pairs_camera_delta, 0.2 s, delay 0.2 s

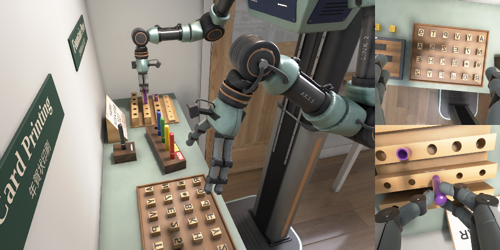R -201 -166 1139, 0 88 48, 14 47 -87, 3, tips 0 -11 144, 12 10 146, -12 9 146. L 30 77 520, -36 83 43, -29 -54 79, 126, tips 0 75 145, 12 -74 147, -12 -74 147. Base. Camera 625, 0 -83 -56

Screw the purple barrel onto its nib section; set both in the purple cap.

R: position x=+5 y=+3 z=+2 rotation rx=+0.0 ry=+43.8 rz=+29.7 grip=-3 thumb thumb_x=+0 thumb_y=+15 thumb_z=-7 index index_x=+0 index_y=-12 index_z=-5 middle middle_x=+0 middle_y=-14 middle_z=-6 | L: position x=+0 y=+0 z=+0 | base forward=+0 left=+0 turn_left=+0.0
